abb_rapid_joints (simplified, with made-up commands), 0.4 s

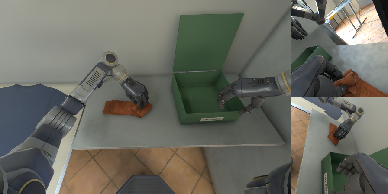R joints 85 70 -54 111 106 -100 -34, 348 -296 181, 0 0 -100, 47 88 0, 46, tips 15 17 125, 21 77 125, 4 77 125, -12 78 122, -27 80 110. L joints 19 58 -54 63 97 -103 -85, 455 33 42, -14 -20 -97, 56 79 -24, 7, tips 15 -37 124, 21 -58 127, 4 -60 125, -14 -60 123, -31 -62 111. Torso joints 549. Base. Head 0 52. Camera 109 -1 544, 62 0 -78, 0 -100 0
T_ROB_R: MoveAbsJ [84.6,70.1,-54.4,111.2,106.5,-99.9,-33.7], v10, fine, tool0;
T_ROB_R: g_MoveTo 45.8;
T_ROB_R: Set_thumb [14.9,16.6,124.6];
T_ROB_R: Set_index [21.0,77.3,125.3];
T_ROB_R: Set_middle [3.9,77.5,125.5];
T_ROB_R: Set_ring [-12.1,77.7,122.0];
T_ROB_R: Set_little [-27.4,79.5,109.6];
T_ROB_L: MoveAbsJ [19.3,58.2,-54.5,63.3,97.3,-102.5,-84.8], v10, fine, tool0;
T_ROB_L: g_MoveTo 7.2;
T_ROB_L: Set_thumb [14.6,-36.7,123.6];
T_ROB_L: Set_index [21.4,-58.0,127.2];
T_ROB_L: Set_middle [3.5,-59.9,125.2];
T_ROB_L: Set_ring [-13.7,-59.8,123.3];
T_ROB_L: Set_little [-30.6,-62.1,111.4];
Set_torso [549.1];
Set_base [0.0,0.0,0.0];
Set_head [0.1,51.6];

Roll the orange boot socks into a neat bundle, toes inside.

T_ROB_R: MoveAbsJ [84.6,70.0,-54.6,111.2,106.3,-99.9,-33.8], v10, fine, tool0;
T_ROB_R: g_MoveTo 46.3;
T_ROB_R: Set_thumb [14.5,16.0,124.9];
T_ROB_R: Set_index [20.9,77.3,125.3];
T_ROB_R: Set_middle [3.9,77.6,125.6];
T_ROB_R: Set_little [-27.3,79.7,109.6];
T_ROB_L: MoveAbsJ [17.4,64.9,-57.5,69.8,93.3,-103.6,-77.9], v80, fine, tool0;
T_ROB_L: g_MoveTo 54.3;
T_ROB_L: Set_thumb [15.0,-12.0,123.9];
T_ROB_L: Set_index [20.7,-80.7,125.1];
T_ROB_L: Set_middle [3.8,-81.5,124.8];
T_ROB_L: Set_ring [-12.5,-81.8,121.3];
T_ROB_L: Set_little [-27.9,-82.7,109.3];
Set_torso [549.9];
Set_base [0.0,-0.1,0.0];
